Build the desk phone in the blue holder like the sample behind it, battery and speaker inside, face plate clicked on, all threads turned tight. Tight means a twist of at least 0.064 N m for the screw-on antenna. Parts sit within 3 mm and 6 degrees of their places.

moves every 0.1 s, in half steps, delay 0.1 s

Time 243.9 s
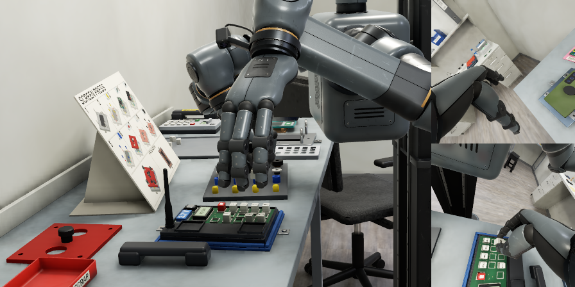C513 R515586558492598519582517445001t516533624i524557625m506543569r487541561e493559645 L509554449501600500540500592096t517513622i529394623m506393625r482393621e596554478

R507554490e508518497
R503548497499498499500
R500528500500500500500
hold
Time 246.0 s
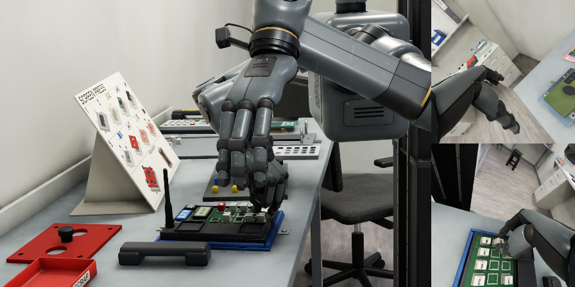C513 R517604554490598517581518445001t516533624i524557625m506543569r487541561e495564645 L509554449501600500540500592096t517513622i529394623m506393625r482393621e596554478

Ri500502500
Rt500498500i500502500
Rt500498500i500503500
Rt500495500i501507500m500500501r500500501
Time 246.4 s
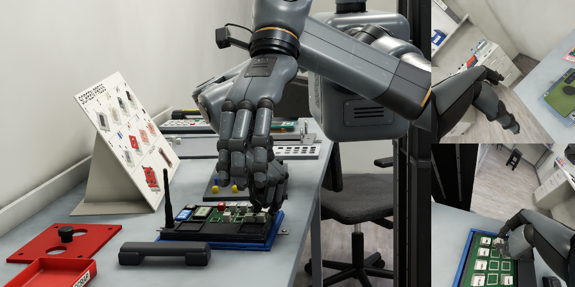C513 R517604554490598517581518445004t516531624i525559625m506543569r487541561e495564645 L509554449501600500540500592096t517513622i529394623m506393625r482393621e596554478

Rt500497500i500505500m500500503r500499503
Rm500500504r500499504
Rm500500504r500500504
hold
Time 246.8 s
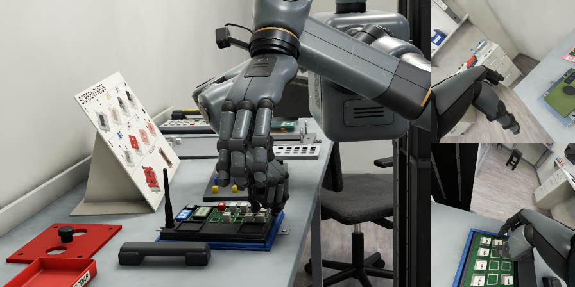C513 R517604554490598516581518445010t516527624i525565625m506543573r487540564e495564645 L509554449501600500540500592096t517513622i529394623m506393625r482393621e596554478

hold
R501486499r500500501
R503470497t501500500i500501500
R501448496
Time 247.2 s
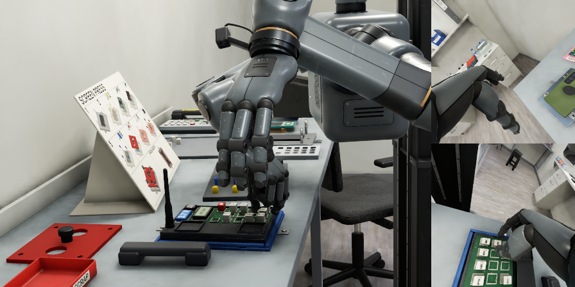C513 R518602554490598517581518445010t516527624i525565625m506543574r487541566e495564645 L509554449501600500540500592096t517513622i529394623m506393625r482393621e596554478

R497432503501502501500
R486422531500506500500
R471424567499508499500
R457450598497512497500
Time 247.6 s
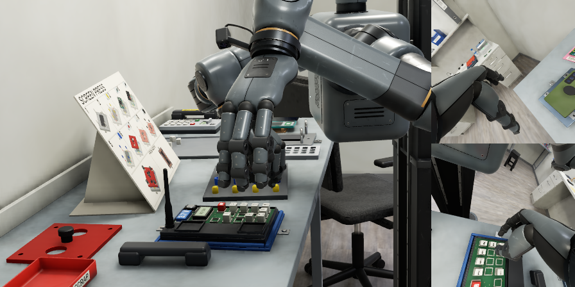C513 R516587558490598516580518442011t517527624i525566625m506543574r487541567e493559645 L509554449501600500540500592096t517513622i529394623m506393625r482393621e596554478

R449480615497514497500
R447496622497514497500
R446500623497516497500
R447502622500516497500
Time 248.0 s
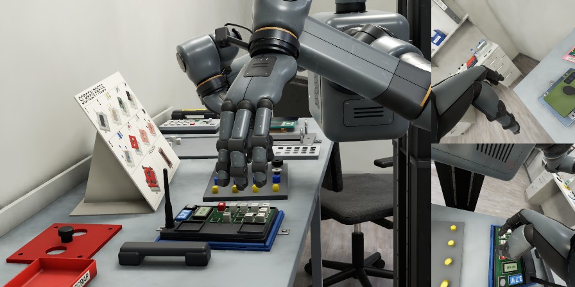C513 R505583582493599514574514434011t517527624i525566625m506543574r487541567e495560669 L509554449501600500540500592096t517513622i529394623m506393625r482393621e596554478

R446502623500514497500
R446502623497514497500
R446502623497516497500
R447502625499520499500
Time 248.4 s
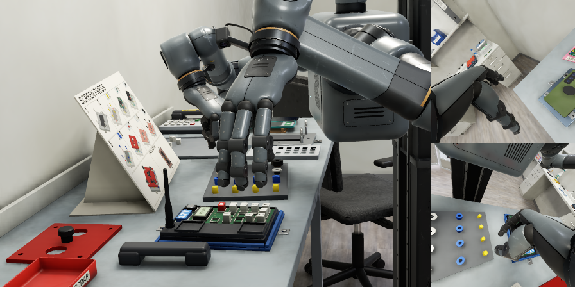C513 R494583608496599512566512426011t517527624i525566625m506543574r487541567e506560693 L509554449501600500540500592096t517513622i529394623m506393625r482393621e596554478

R450502625499522499500
R452502626499524499500
R452502626497528497500
R454502626497532497500
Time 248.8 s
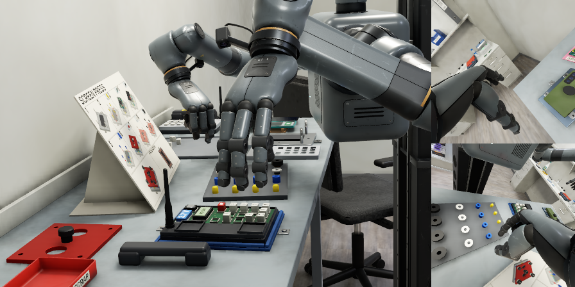C513 R483583635499600510553509415011t517527624i525566625m506543574r487541567e523555711 L509554449501600500540500592096t517513622i529394623m506393625r482393621e596554478

R457502626499534499500
R461500628497538500500
R463500626497540500500
R464500628499544501500
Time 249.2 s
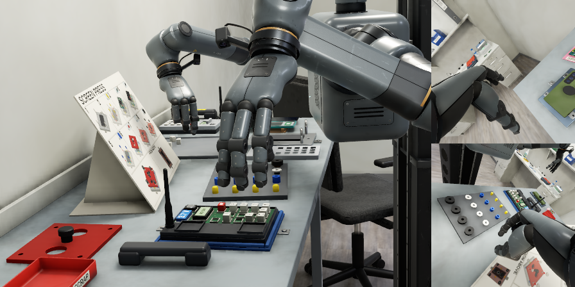C513 R474583662502600506528506404011t517527624i525566625m506543574r487541567e539549720 L509554449501600500540500592096t517513622i529394623m506393625r482393621e596554478

R466502629499548501500
R470502628497550500500
R471500629497554500500
R474500629499558501500
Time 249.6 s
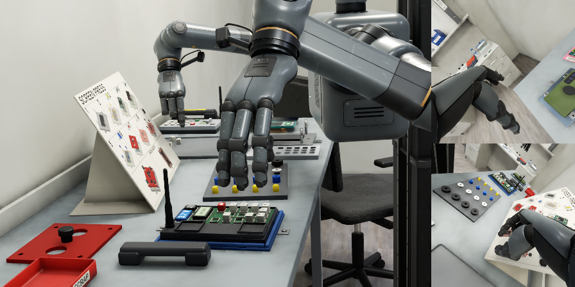C513 R467583690503600502493503400011t517527624i525566625m506543574r487541567e550543724 L509554449501600500540500592096t517513622i529394623m506393625r482393621e596554478

R476500630500562503500
R478500630499564504500e530482504
R478500630499564504500e523486503
R478502630500566503500e516490501
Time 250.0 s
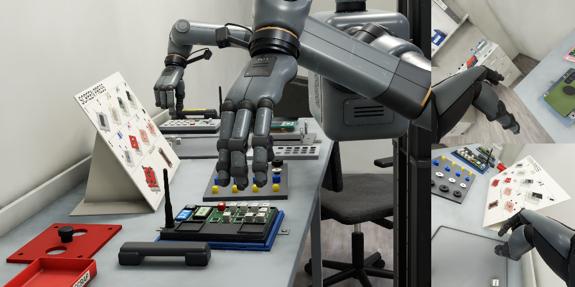C513 R462583718502600499449500414011t517527624i525566625m506543574r487541567e557539725 L509553449501600500540500592096t517513622i529394623m506393625r482393621e596554478

R478504627500566503500e507490501
R478504622501564504500
R481510613501558504500
R484522591501546504500
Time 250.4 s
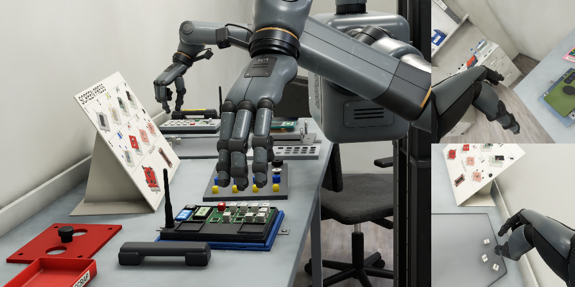C513 R458583745498600498415498447011t517527624i525566625m506543574r487541567e559537725 L509554449501600500540500592096t517513622i529394623m506393625r482393621e596555478

R486538568500536503500
R490550547501526501500
R492554528501516501500
R496556513
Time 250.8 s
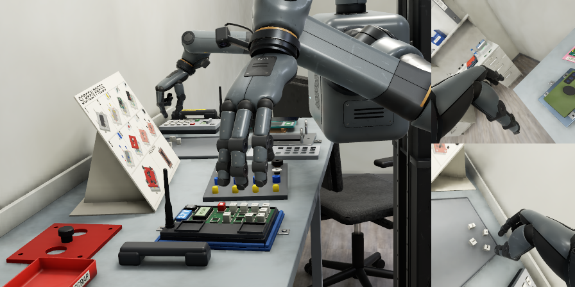C513 R456592758497600498405496469011t517527624i525566625m506543574r487541567e556541725 L509553449501600500540500592096t517513622i529394623m506393625r482393621e596554478

R499550504501502501500
R500530500
hold
hold
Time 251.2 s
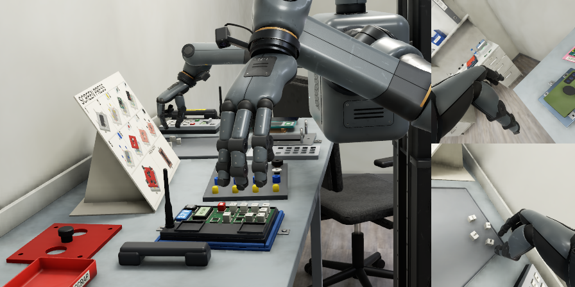C513 R455600760496600498404496471011t517527624i525566625m506543574r487541567e555546724 L509553449501600500540500592096t517513622i529394623m506393625r482393621e596554478

hold
hold
hold
R500514492
R500528486e506502500
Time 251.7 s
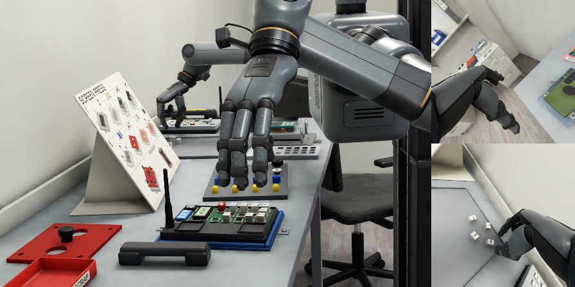C513 R455600760496600499404496471011t517527624i525566625m506543574r487541567e555546724 L509554449501600500540500592096t517513622i529394623m506393625r482393621e596554478

R501532487
R500526492
R500524494
R500520497
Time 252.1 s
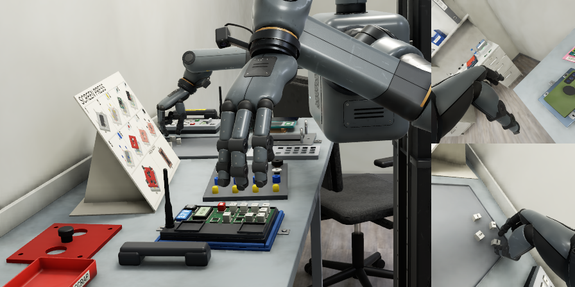C513 R455605757496600499404496471011t517527624i525566625m506543574r487541567e556547724 L509554449501600500540500592096t517513622i529394623m506393625r482393621e596554478

hold
R500502500
R500500500t500504500i500495500
Rt500506500i500493500
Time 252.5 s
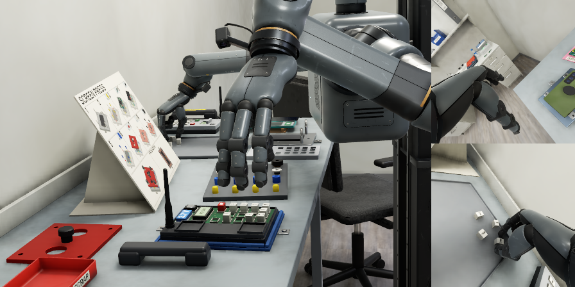C513 R455608757496600498404496471011t517527624i525566625m506543574r487541567e556549724 L509554449501600500540500592096t517513622i529394623m506393625r482393621e596554478

Rt500506500
Rt500506500i500493500
Rt500505500i500493500
Rt500503499i500495498
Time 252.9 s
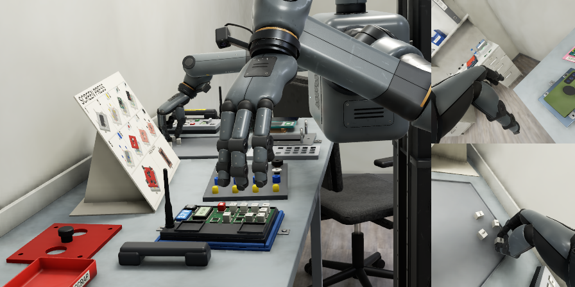C513 R455608757496600499404496471002t517533624i525559626m506543574r487541567e556549724 L509554449501600500540500592096t517513622i529394623m506393625r482393621e596554478

Rt501504498i500495497m500500498r500500498
Rm500500497r500500497
hold
Rm500500497r500500497
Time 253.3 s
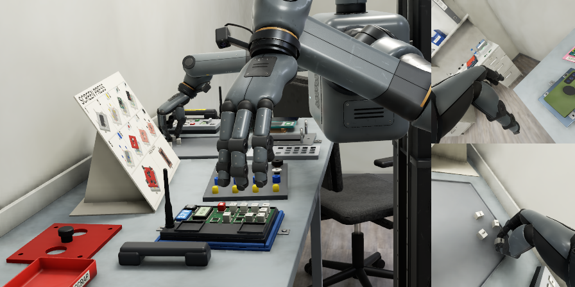C513 R455608757496600499404496471001t517533624i524557625m506543572r487541565e556549724 L509554449501600500540500592096t517513622i529394623m506393625r482393621e596554478

hold
R500496500
R500482500
R500464500
R500448500
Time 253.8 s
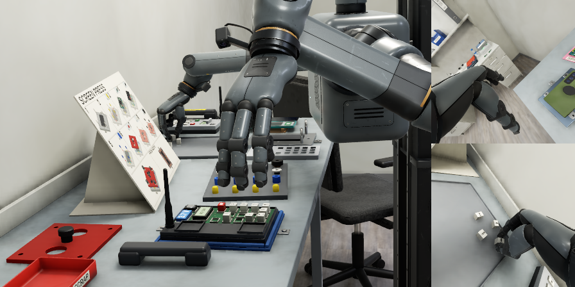C513 R455607757496600499404496471001t517533623i524558625m506543570r487541562e556548724 L509554449501600500540500592096t517513622i529394623m506393625r482393621e596554478

R503438500500502500500
R510434496500518500500
R518440490500536500500
R522462483500548497500e562436499
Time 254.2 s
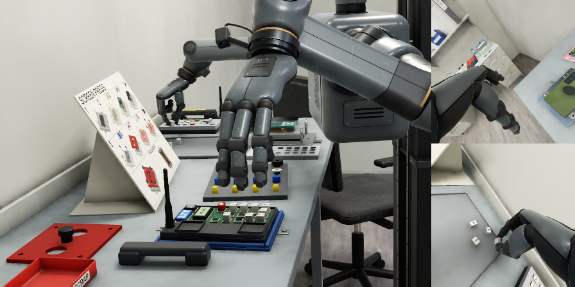C513 R456594757496600499403495476001t517533623i524558625m506543570r487541562e560541725 L509554449501600500540500592096t517513622i529394623m506393625r482393621e596554478

R524480479500554497500e561482498
R522492480500556500500e557504497
R524496484500556503500
R525500483500556500500
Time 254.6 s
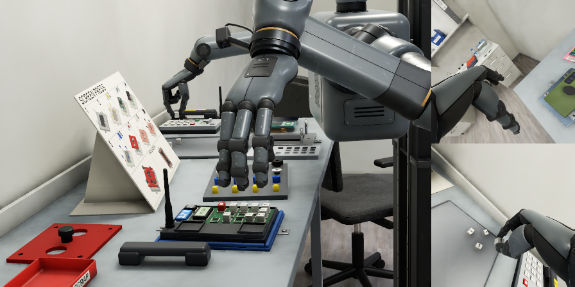C513 R461588753496600501401496513001t517533623i524558625m506543570r487541562e573534725 L509554449501600500540500592096t517513622i529394623m506393625r482393621e596554478

R524502481500556500500
R524508481500556500500
R525516483501558501500
R524526484501554501500
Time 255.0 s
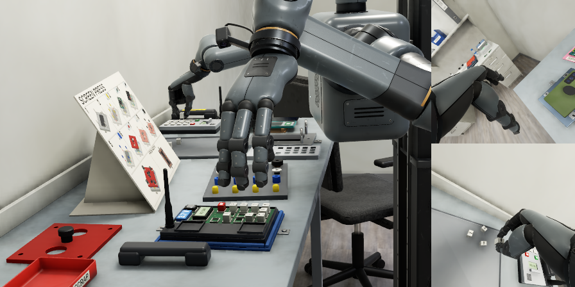C513 R466589749496600502414496552001t517533623i524558625m506543570r487541562e579535724 L509554449501600500540500592096t517513622i529394623m506393625r482393621e596554478

R520536486500546500500e492498503
R514546489500536500500e484492504
R510556493500526500500
R507556496500516500500
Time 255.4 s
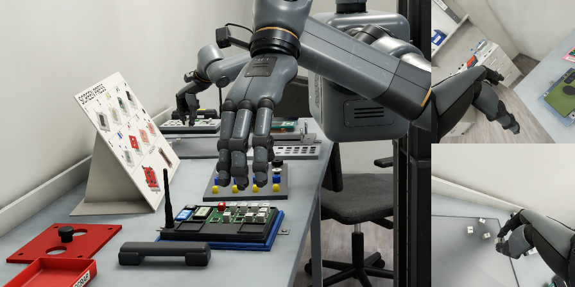C513 R471596746497600503437495577001t517533623i524558625m506543570r487541562e579536725 L509554449501600500540500592096t517513622i529394623m506393625r482393621e596554478

R504550499
R503534500
hold
hold
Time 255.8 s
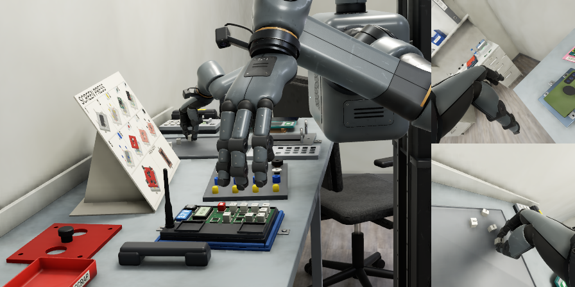C513 R472607745497600504443495582001t517533623i524558625m506543570r487541562e576537725 L509553449501600500540500592096t517513622i529394623m506393625r482393621e596554478

hold
hold
R499502501
R499506501
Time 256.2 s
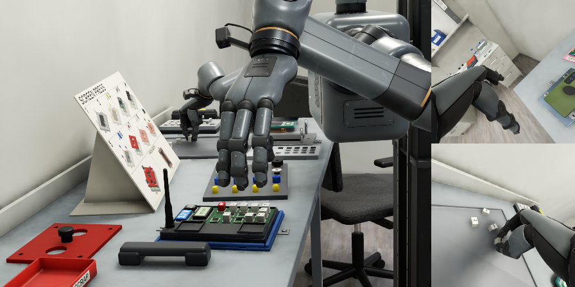C513 R472607745497600504443495582001t517533623i524558625m506543570r487541562e576537725 L509554449501600500540500592096t517513622i529394623m506393625r482393621e596554478

R500506500
R500506500e496494501
R500506500
R500508500
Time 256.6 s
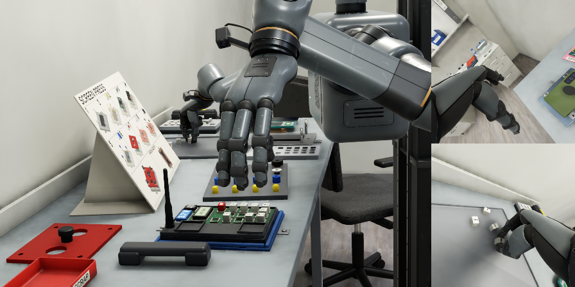C513 R471608745497600504442495582001t517533623i524558625m506543570r487541562e576536725 L509554449501600500540500592096t517513622i529394623m506393625r482393621e596554478

R500508500
R500508500
R500500500
hold
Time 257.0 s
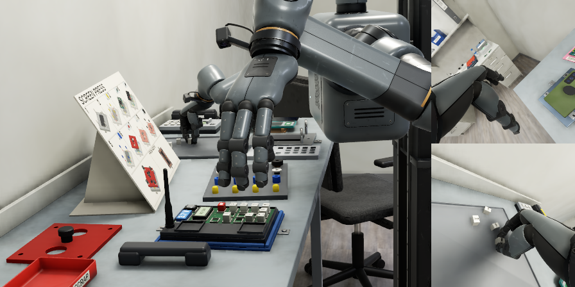C513 R471609745497600504442495582001t516533623i524557625m506543570r487541562e575536725 L509554449501600500540500592096t517513622i529394623m506393625r482393621e596554478

hold
hold
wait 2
Rt501502500i500498500
Rt500501500i500500501
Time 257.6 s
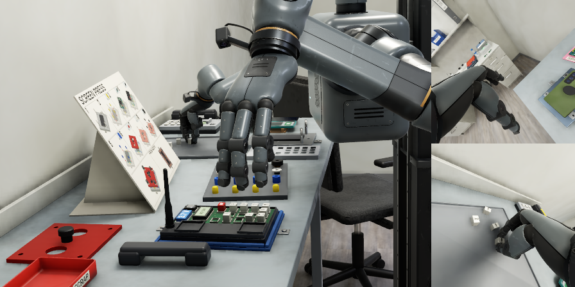C513 R471609745497600503442496582001t517533623i524557625m506543570r487541562e575536725 L509554449501600500540500592096t517513622i529394623m506393625r482393621e596554478

Rt500499500i500501500
Rt500498500i500502500
Rt500497500i500502499
Rt500497500i500503500
